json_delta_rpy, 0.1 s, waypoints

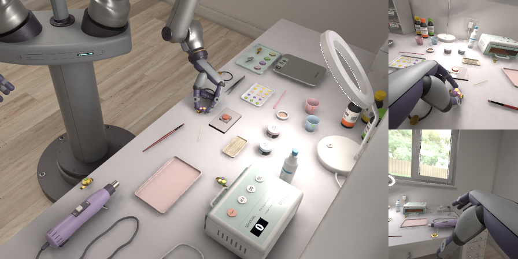R 510 -81 218, 32 66 -68, 85 12 51, 106, tips 16 -12 136, 28 115 137, 5 116 138, -18 116 134. L 414 447 14, 55 -35 -75, -45 -89 8, 3, tips 17 -32 137, 24 -69 138, 6 -34 94, -11 -29 84. Camera 1302 221 835, -69 15 -71, 18 98 4

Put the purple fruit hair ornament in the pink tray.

{"left": {"position": {"x": 19.2, "y": -12.1, "z": 26.9}, "rotation": {"roll": 0.2, "pitch": 0.0, "yaw": 0.1}, "grip": 0.00, "thumb": {"thumb_x": 0.2, "thumb_y": -4.7, "thumb_z": -1.0}, "index": {"index_x": 0.1, "index_y": 4.4, "index_z": -1.1}, "middle": {"middle_x": 0.0, "middle_y": 1.8, "middle_z": -6.2}, "ring": {"ring_x": 0.0, "ring_y": 0.9, "ring_z": -5.0}}}
